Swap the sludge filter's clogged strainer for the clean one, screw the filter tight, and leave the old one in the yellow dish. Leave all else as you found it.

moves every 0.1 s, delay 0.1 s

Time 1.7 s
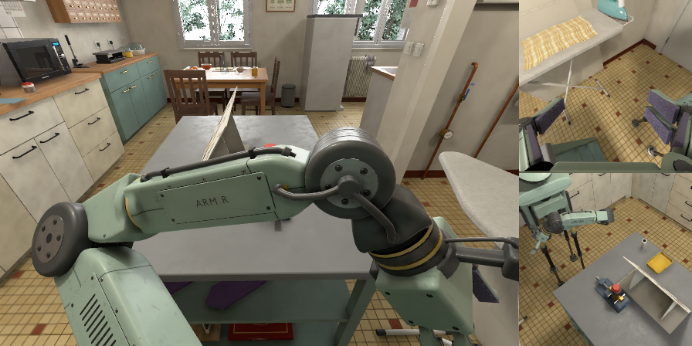C535 R559573271563569465443511419120e439568306

hold
R496499509503503501500
R491498523509507502494
R485496539515512503500
R480494551519517504492
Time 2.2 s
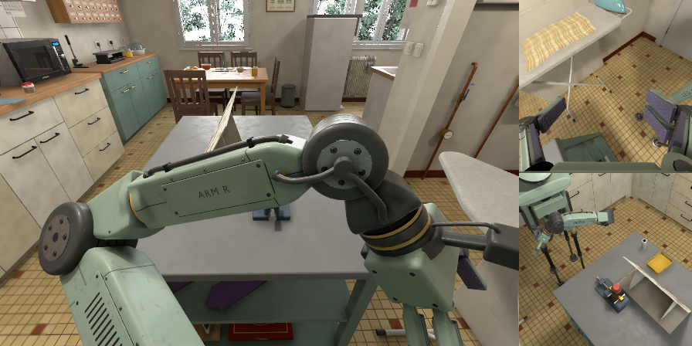C535 R555572279559574467435518426114e440569308

R477493559521520505500
R476494562521522506494e515498513
R476494561521522507500
R476494561520523508495e516490511
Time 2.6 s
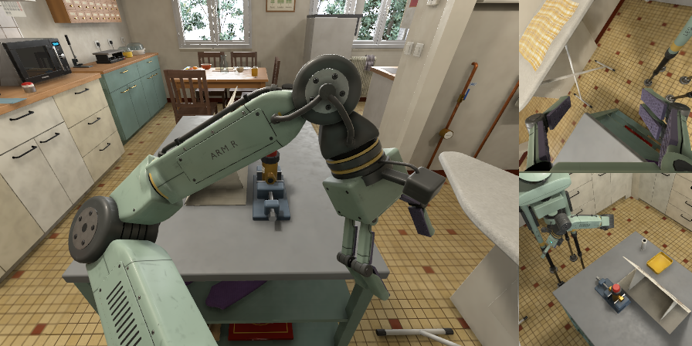C535 R546569305544586475415531457105e446570313

R476494561518524509500e509475501
R476493561517524509495e502458489
R475492561517524509500e502450483
R475493561516525510495e509460490
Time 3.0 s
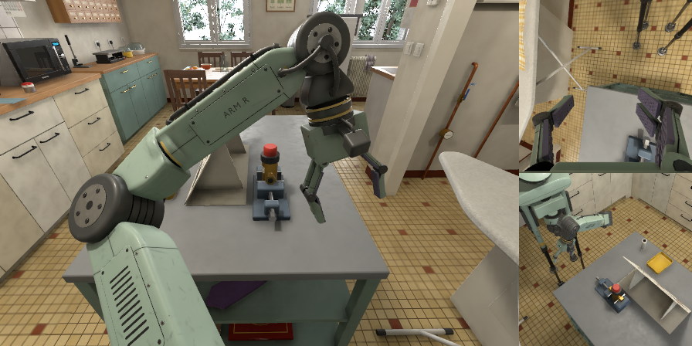C535 R536567330527595484404527496097e449557311

R474493563515526511500e518471500
R475493562513526511496e521473502
R477493557511524511500e522477503
R480494549509521510500e521482504
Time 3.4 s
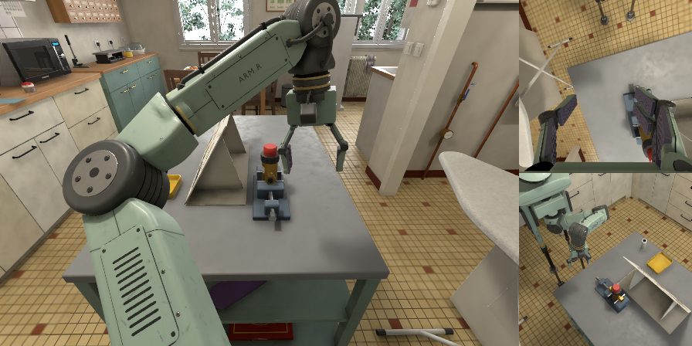C535 R526564355509599494407510535090e457546312

R486496535507515508500e516487503
R491497522505509506500e509490500
R496498510503504503500e504495499
hold
